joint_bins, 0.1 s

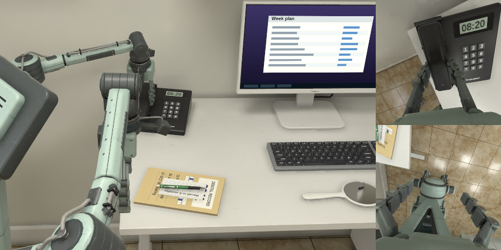R joints 120 23 -81 103 -57 102 -94, 400 -4 274, 0 0 -100, 0 -100 0, 116. L joints 102 90 -94 75 73 -90 64, 435 736 78, 5 28 -96, 98 -19 0, 38. Torso joints 238. Camera 448 -866 971, 7 85 -53, 100 -7 3

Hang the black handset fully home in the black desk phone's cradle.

128 128 128 128 128 128 128 255 128 127 128 127 128 127 128 140 128
